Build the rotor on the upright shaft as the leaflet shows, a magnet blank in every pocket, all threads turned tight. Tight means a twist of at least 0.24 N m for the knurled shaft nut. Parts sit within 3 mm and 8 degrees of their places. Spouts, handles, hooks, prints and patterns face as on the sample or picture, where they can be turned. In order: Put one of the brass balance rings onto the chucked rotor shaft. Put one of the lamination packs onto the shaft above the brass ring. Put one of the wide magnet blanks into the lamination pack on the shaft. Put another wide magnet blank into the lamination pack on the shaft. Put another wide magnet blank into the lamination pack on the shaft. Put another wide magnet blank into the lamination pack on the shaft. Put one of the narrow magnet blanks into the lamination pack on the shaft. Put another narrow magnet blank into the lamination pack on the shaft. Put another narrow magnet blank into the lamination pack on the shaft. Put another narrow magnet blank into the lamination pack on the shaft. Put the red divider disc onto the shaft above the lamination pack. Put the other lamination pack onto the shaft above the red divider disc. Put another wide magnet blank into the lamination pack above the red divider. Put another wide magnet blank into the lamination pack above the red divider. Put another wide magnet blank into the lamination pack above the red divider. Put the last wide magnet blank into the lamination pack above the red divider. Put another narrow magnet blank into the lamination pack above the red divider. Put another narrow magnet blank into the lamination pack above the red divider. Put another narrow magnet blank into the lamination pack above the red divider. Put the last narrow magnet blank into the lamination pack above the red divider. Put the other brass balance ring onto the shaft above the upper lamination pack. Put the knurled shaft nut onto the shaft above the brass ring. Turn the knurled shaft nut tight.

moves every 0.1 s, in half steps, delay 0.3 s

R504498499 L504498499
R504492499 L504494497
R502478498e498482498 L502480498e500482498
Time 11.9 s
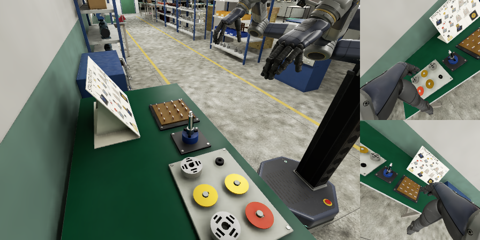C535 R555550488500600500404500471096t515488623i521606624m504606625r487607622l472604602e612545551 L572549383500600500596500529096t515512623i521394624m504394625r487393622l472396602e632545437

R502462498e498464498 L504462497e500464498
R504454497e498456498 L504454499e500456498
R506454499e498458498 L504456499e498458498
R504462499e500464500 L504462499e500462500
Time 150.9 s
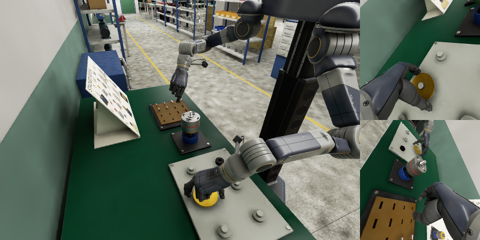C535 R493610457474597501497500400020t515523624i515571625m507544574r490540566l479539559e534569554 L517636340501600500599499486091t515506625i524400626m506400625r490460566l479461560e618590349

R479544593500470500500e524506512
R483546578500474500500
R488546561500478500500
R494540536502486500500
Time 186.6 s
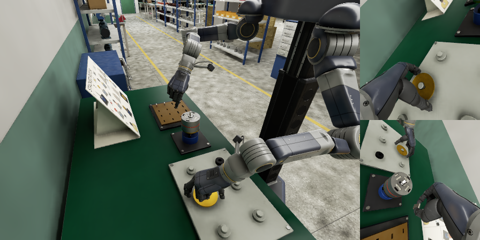C535 R494602426477597507471500404003t515533624i516558625m507545563r490543556l478542551e511553529 L517636340501600500599499486091t515506625i524400626m506400625r490460566l479461560e618590349

R507516495t501512496
Rt501510497i502489496
R501500504500500500500t501509498i502490497
Rt501508498i501491497
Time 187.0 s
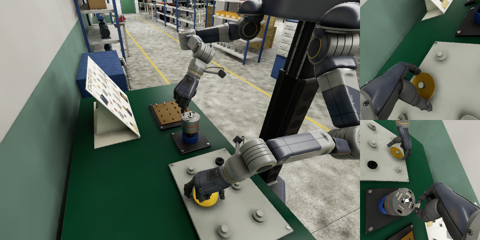C535 R500603416478597510459500409003t516534624i516558625m507545563r490543556l478542551e507554514 L517636340501600500599499486091t515506625i524400626m506400625r490460566l479461560e618590349

Ri501492497
R502498502t501507498i501493498
Rt501506498i501494498
R503498504m500500501r500500501l500499501
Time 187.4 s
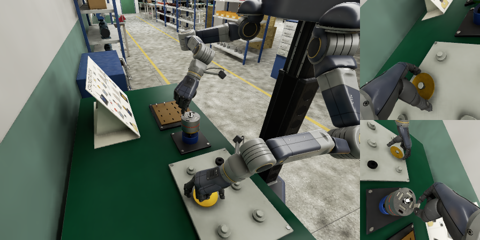C535 R500604417478597510459500409004t515533624i516558625m507545563r490543556l478542551e507554513 L517636340501600500599499486091t515506625i524400626m506400625r490460566l479461560e618590349

Ri501494498
Rt501509497i501492497
Rt501512496i502488496
Rt501514496i502486495r500501499l501501499
Rm500500499
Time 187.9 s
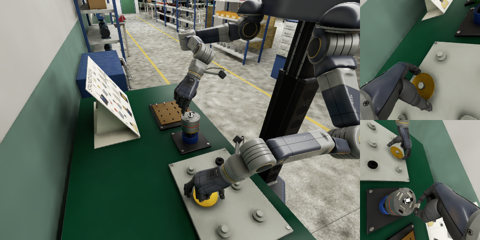C535 R500603417478597510459500409004t516533624i516558625m507545563r490542557l478541552e507554513 L517636340501600500599499486091t515506625i524400626m506400625r490460566l479461560e618590349

Rt501514496i502485495
hold
Rt501513496i502487495
Rt501510497i502489496
